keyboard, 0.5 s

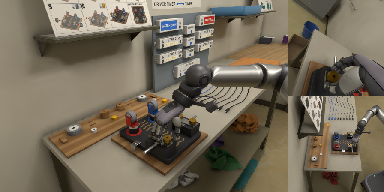R 54 351 473, 3 100 0, -97 3 -22, 29, tips 13 18 104, 20 60 106, 5 60 105, -8 34 55. Base. Camera 426, -2 40 92, 100 5 0

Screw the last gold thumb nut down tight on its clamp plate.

> q60
